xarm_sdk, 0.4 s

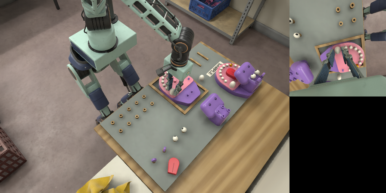R 453 48 83, 0 0 -100, -100 -2 0, 28. Base. Camera 741 -418 865, -38 38 -85, 70 71 0
arm.set_servo_cartesian([453.1, 47.8, 82.5, -179.9, 0.1, -88.7])
arm.set_gripper_position(172)
base.move(0.0, 0.0, 0.0)

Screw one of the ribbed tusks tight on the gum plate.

arm.set_servo_cartesian([453.9, 47.1, 82.7, -179.9, 0.0, -38.8])
arm.set_gripper_position(222)
base.move(-0.1, -0.1, 0.0)
